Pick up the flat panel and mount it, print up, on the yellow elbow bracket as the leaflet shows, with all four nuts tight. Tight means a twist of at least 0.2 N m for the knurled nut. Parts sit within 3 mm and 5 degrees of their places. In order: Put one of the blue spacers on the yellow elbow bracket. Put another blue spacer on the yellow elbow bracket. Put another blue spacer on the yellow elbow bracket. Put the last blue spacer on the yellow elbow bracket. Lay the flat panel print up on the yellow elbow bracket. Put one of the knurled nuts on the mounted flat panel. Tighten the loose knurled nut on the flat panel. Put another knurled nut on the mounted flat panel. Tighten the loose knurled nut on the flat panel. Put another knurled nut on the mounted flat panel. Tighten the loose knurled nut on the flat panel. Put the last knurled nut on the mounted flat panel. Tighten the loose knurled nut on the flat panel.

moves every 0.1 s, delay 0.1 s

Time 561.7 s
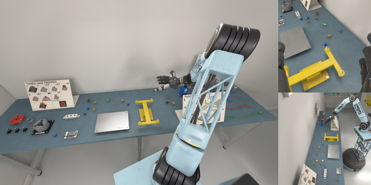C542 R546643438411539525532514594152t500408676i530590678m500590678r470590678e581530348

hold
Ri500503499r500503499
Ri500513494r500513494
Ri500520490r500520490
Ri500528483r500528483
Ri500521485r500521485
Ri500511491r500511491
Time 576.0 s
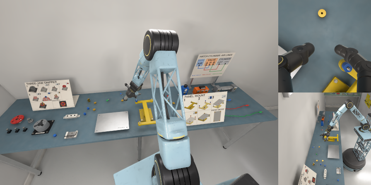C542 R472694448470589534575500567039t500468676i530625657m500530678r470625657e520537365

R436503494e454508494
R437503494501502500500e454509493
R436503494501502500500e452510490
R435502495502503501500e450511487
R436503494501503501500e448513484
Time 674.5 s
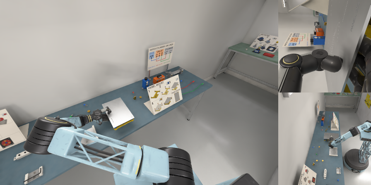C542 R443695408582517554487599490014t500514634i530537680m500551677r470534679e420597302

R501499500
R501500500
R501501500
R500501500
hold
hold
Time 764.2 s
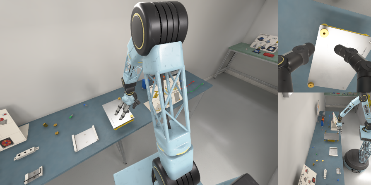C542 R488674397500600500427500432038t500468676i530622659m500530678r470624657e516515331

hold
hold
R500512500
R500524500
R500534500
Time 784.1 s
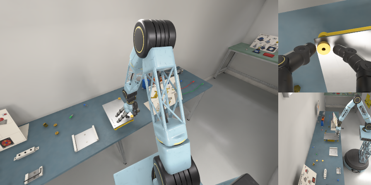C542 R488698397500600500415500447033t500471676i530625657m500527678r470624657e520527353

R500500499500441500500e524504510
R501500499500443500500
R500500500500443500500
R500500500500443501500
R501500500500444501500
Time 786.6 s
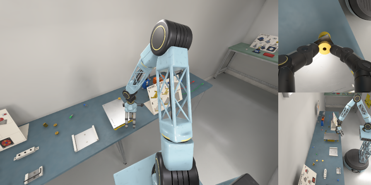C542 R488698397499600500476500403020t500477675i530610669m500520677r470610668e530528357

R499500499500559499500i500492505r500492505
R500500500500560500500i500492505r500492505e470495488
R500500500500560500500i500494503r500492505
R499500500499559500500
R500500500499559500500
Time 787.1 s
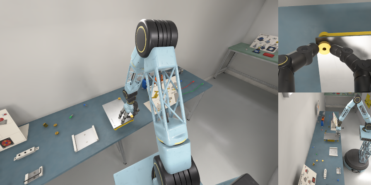C542 R488698398500600500403500475020t500477675i530599675m500520677r470599675e516526351

R500500500500560499500i500497501r500499500
R499500500500560499500
R500500500500559499500i500497501
R500500500500559500500i500498501r500498500
R500501500500559500500
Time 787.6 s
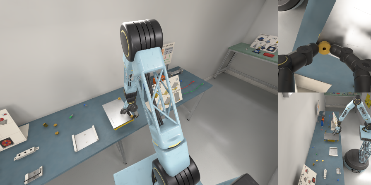C542 R488698398500600500433500574020t500477675i530595676m500520677r470597675e503526346

R500501500500560500500r500497501
R500501501500560499500
R501501501500560499500e469506487
R501501501500558499500
R501501501501557500500
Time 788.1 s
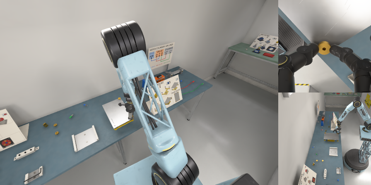C542 R489698398500600500533500594020t500477675i530595676m500520677r470594676e490528340

R501501501501556500500
R501501501500555499500
R501501501500554499500
R502501501500553499500
R502501500500552499500
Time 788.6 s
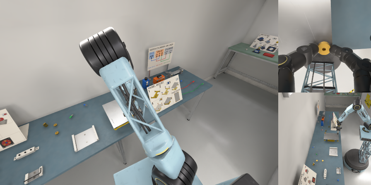C542 R488698397500600500597500523019t500476675i530595676m500519677r470594676e477532334

R502501501500551499500
R502501500501550499500e472514488
R502501500501550499500
R502501500500550499500
R503501501500546500500
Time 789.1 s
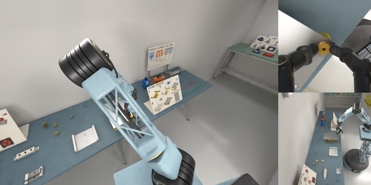C542 R488698397500600500583500444020t500476675i530595676m500519677r470594676e466538329

R503501500500539500500
R503501500500528499500
R503501500500514499500
hold
R503501500
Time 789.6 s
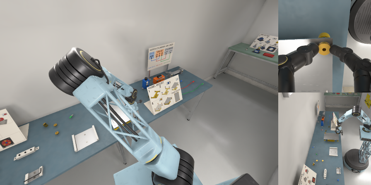C542 R488698397500600500545500411019t500477675i530595676m500519677r470594676e458543325

hold
Rt500507498m500492497
R503501500500498500500t500501500m500498500
R503501500499494500500t500499500m500501500
R503501500499485500500e504499504
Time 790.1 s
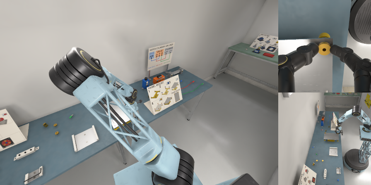C542 R488698397500600500548500412022t500475676i530595676m500521678r470594676e458543326

R502501500500475500500t500499500
R501501499500463500500t500499500m500501500
R501500499500454500500t500497500m500503500
R501500500499450500500t500497499
R500500500499449500500
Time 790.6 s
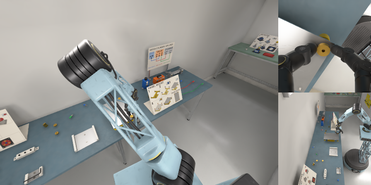C542 R489698397500600500592500461028t500472676i530595676m500524678r470594676e467537330

R500500500500449500500t500498499
R500500500500449500500t500499500i500509496m500501500r500509496e523489510
R500499500500448500500t500500501i500517491m500502500r500518490
R499500500499446500500i500517490r500519489
R500500501499445501500i500514490r500516489
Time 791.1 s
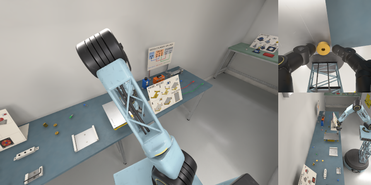C542 R489698398501600500590499543032t500470675i530606671m500526678r470606670e477532334

R500500501499444501500i500512491r500512492
R500499501500443501500
R499499500500443500500
R499500500500443500500e523495510
R499500500500442501500i500502498r500502498
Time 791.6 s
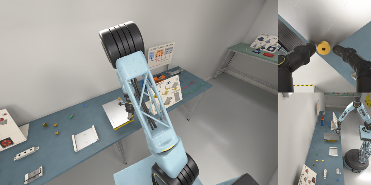C542 R488698398501600500500500600032t500471676i530621660m500526678r470621661e494528342

R500500500499441501500i500503498r500503497
R500499500499440500500i500503497r500504496
R499500500500440500500r500505496
R499500499500440501500i500501499m500501500
R500499499500440501500e524499510
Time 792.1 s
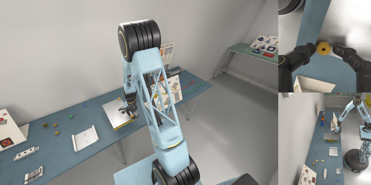C542 R488698398500600500411500546032t500471676i530624657m500527678r470623658e508526348

R500499500500440501500
R499500499500439500500
R500500499500440500500
R501500500500440500500
R500500500500441501500
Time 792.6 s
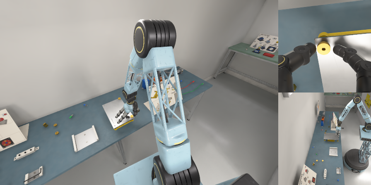C542 R488698397500600500419500442033t500471676i530624657m500527678r470625657e520527353

R500500499500442501500
R501500499500443500500e525505510
R501500499500443500500
R499500500500443500500
R500500500500444501500
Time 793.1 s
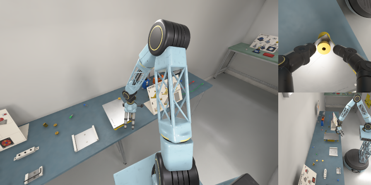C542 R488698397501600500510500401033t500471676i530624657m500527678r470625657e534529359

R501500500500449501500e524508510
R501500500500459500500
R500500500500472500500
R499500500500486500500
hold
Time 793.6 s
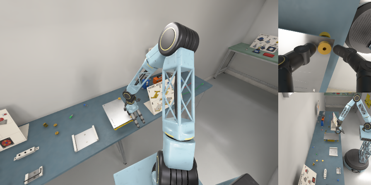C542 R489698397500600500568500427033t500471676i530624657m500527678r470625657e543533362

R500500500
hold
Rt500503500m500498500
R500500500500501500500t500505500m500496500
R500500499500502500500t500505500
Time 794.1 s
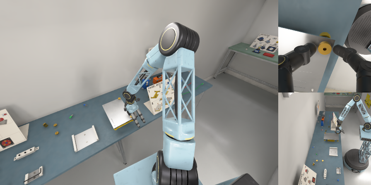C542 R489698397500600500568500427029t500473676i530624657m500526678r470625657e542533362

R500500500500502500500t500505500m500496500
R500500500500503500500t500505500m500496500
R500500500500505500500t500500499m500496500
R500500500500510500500t500507498i500498502m500490497r500498502
R500500500500518500500t500516494i500493506m500477491r500494505
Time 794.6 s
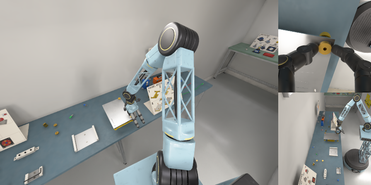C542 R489698397500600500563500422024t500476676i530624657m500523678r470625657e542532362

R500500500500529500500t500524490i500493506m500467484r500493506
R500500499500543500500i500492506m500467484r500493506
R500499499500552500500t500524490i500492506m500466484r500492506
R500499499500556500500i500492506r500492506
R499499499499558500500i500492505m500467484r500492506
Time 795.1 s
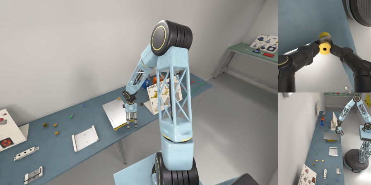C542 R488698397500600500499500400019t500478675i530613666m500520677r470615665e534530359

R500499499499558500500i500492505r500492505
R499499499500558499500i500492505
R499499499500558499500i500492505r500497502
R499500499500558499500i500493504r500495502
R499500500500558500500
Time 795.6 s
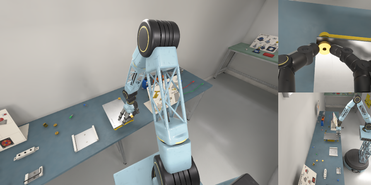C542 R488698397500600500408500461018t500478676i530600674m500520677r470605672e518527352

R499499500500558500500
R499499500500558500500r500495502
R499500500500558500500i500499500r500494503e472500488
R499500500500558500500
R499500500500558500500
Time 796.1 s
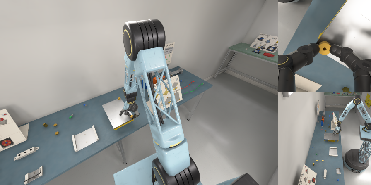C542 R488698398500600500420500561018t500478676i530597675m500520677r470596676e505526347

R500500501500558500500i500497501
R500500501500559500500
R500500501500559499500
R500500501500558499500
R500500501500558500500
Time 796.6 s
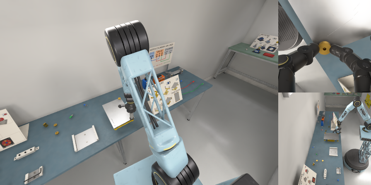C542 R488698397500600500503500600018t500478676i530595676m500520677r470595676e495527342

R501500501500558500500
R501500501500557499500
R501500501500555499500
R502500501501554499500e470510487
R502500501501554499500
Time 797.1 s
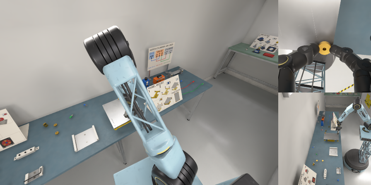C542 R488698397500600500591501540018t500477676i530595676m500519677r470595676e479532335

R502500501501553499500
R503500501500551500500
R503500500500550500500
R503500500500550499500
R503500500500547499500e473517487
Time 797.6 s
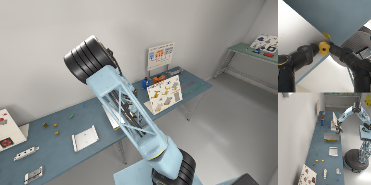C542 R488698397499600500591501460018t500477676i530595676m500519677r470595676e469536331

R503500500500542499500
R502500499500535499500
R502500499500526499500
R502500499500518500500
R502500499500510500500
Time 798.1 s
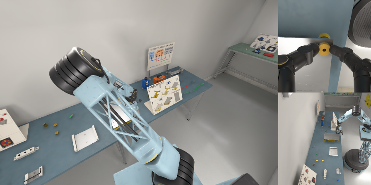C542 R488698397500600500548501412018t500477676i530595676m500519677r470595676e458543325

hold
R502500499
hold
R502500499499502500500
R502500499499507500500
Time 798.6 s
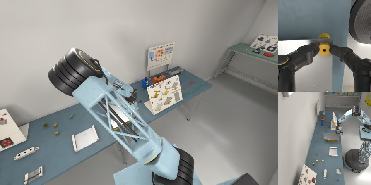C542 R488698397500600500545500411018t500477676i530595676m500519677r470595676e457543325

R502500499500511500500
R502500499500511499500
R502500499500510499500
R502500499500510500500
R502500499500510500500
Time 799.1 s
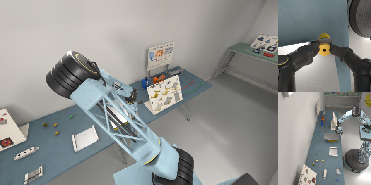C542 R488698397500600501528501404018t500477676i530595676m500519677r470595676e455545324

R502500499499507500500
hold
hold
R502500499500506500500
R502500499500512500500
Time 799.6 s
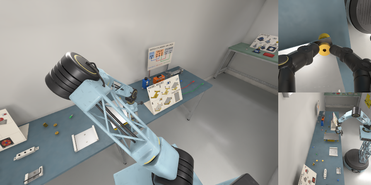C542 R488698397500600500521500402019t500477676i530595676m500519677r470595676e454546324

R502500499500516500500
R502500499500517500500
R501500499500516500500
R499500499500513500500
R498500499500508500500
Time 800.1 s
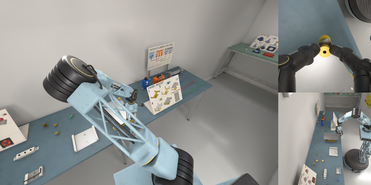C542 R489698397500600500494500400016t500479675i530595676m500519677r470595676e451548323

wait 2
Rt500517493m500476489
Rt500506498m500491497
Rt500499500m500500501
Rm500501500
Rt500499500
Rm500500499
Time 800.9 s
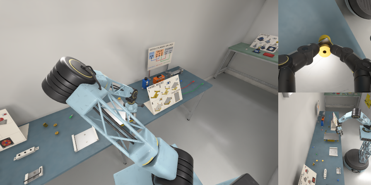C542 R489698397500600501491501400020t500477676i530595676m500521678r470595676e451548322

Rt500498499m500502499
Rt500493500i500510495m500506500r500510495
Rt500488500i500517491m500511500r500517491
Rt500488500i500517490r500520488
R500500500t500493500i500516489r500516489
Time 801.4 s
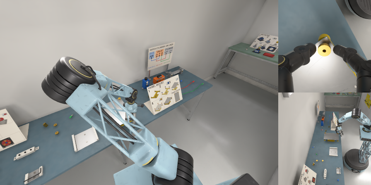C542 R488698397500600500491500400037t500469676i530607670m500530678r470607670e451548322

Ri500514490r500513490
Ri500511492r500509493
Ri500506495
R500498500500498500500r500502498
R496491499500489499500i500502498r500501499e499496491
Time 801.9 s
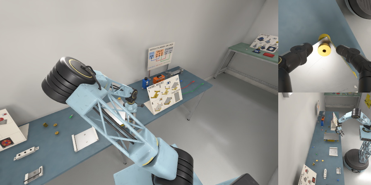C542 R488697397500600500492500400046t500464676i530622659m500533678r470624658e451548322

R488482498500479497500
R470477495501470496500r500503497
R452477492501465495500
R440481490500467495500
R435487489500472496500
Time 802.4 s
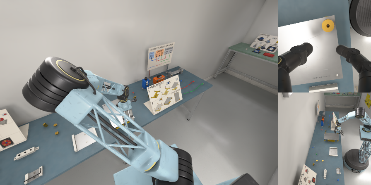C542 R474688395505600503537500407046t500464676i530623659m500533678r470622659e450543311

R434493489500477497500
R435495489500478497500e485510472
R434497489499478498500e486511476
R433498489500477499500e489509481
R435499489500475500500e492507485
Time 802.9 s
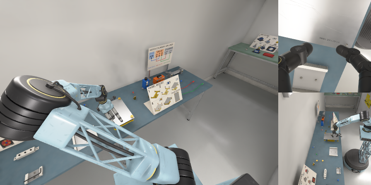C542 R437685388510599506575496434046t500464676i530623659m500533678r470622659e443547292

R435499490501472501500
R434501489501470501500
R435503489502468502500
R436505490503465503500
R436505490504463504500
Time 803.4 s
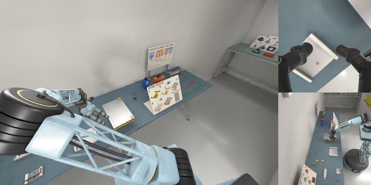C542 R403686383504599512599498484046t500464676i530623659m500533678r470622659e440551288

R436506490505463504500
R436508490505464505500
R436510490505465506500
R436510491506467507500e496508513
R437510490507468508500e496509516
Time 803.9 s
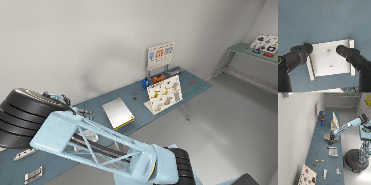C542 R369690377487597519589503546046t500464676i530623659m500533678r470622659e437554292

R437511489507469509500e497510521
R438513491507470510500e497511527
R439516492508471511500
R441522492509473511500
R447527492509476510500
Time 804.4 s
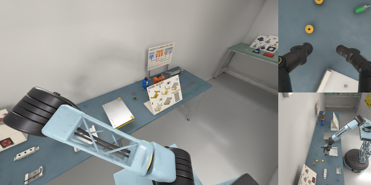C542 R339697372465592519555504583046t500464676i530623659m500533678r470622659e435561301

R463529495507484508500
R479527497504491505500
R492517499502496503500
hold
hold
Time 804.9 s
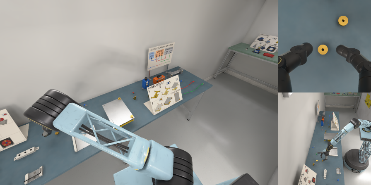C542 R324708370454587518536499593046t500464676i530623659m500533678r470622659e431573312

hold
R501511499t500502500i500502498m500499500r500503497
R502523498t500504500m500496500
R502529498t500506499i500501499m500492499r500501499
R501525498t500501500i500502498m500500501r500503497
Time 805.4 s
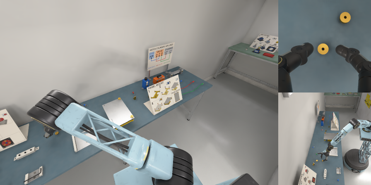C542 R325715370454587518536500593041t500466676i530622659m500531678r470622660e430575314

R501519499t500501500m500500501
R501515499i500504496r500505496
R501508500
Rm500499500r500503497
hold
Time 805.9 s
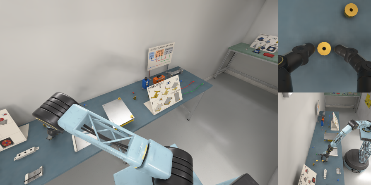C542 R325722369453587518536500593038t500468675i530622660m500530678r470625657e429581317

hold
R500501500t500503501i500503497m500496500
R500500500t500506501m500493500
Rt500509500
Rt500506500m500494500
Rt500506500m500494500
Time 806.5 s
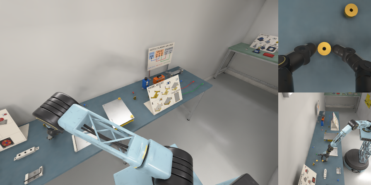C542 R325722369453587518536500593026t500474676i530621660m500524678r470625657e429580317

Rt500502499m500497499r500499501
Rt500503499i500501499m500496498r500495505
Rt500505499i500499501m500494498r500493506
Rt500505499i500498502r500493506
R501499500i500498501
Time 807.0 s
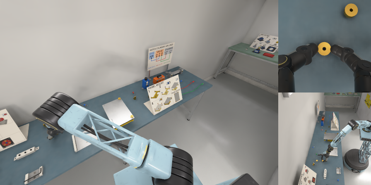C542 R325722369453587518536500593023t500475676i530619662m500522678r470619662e429580317

R501490500i500498501r500496503
R500480500
R500473500i500495504
R500475500i500494504r500497502
R500485501
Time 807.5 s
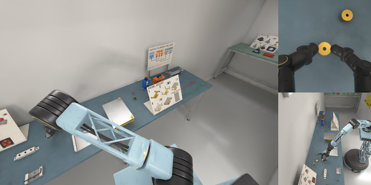C542 R325714369453587518536500593023t500476676i530615665m500522678r470614665e430576315

hold
Rr500497501
hold
R502497500
R509488505500498500500
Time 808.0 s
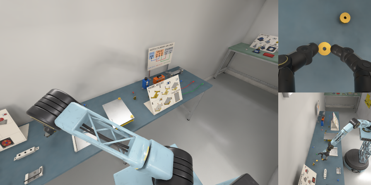C542 R325712369454587518536500593023t500476676i530611667m500522678r470610668e431574313

R519479512500496500500
R534476522500494499500e526471525
R544479528499492499500e531471532
R549484532499490498500e534474537
R552487533499490498500e534477536
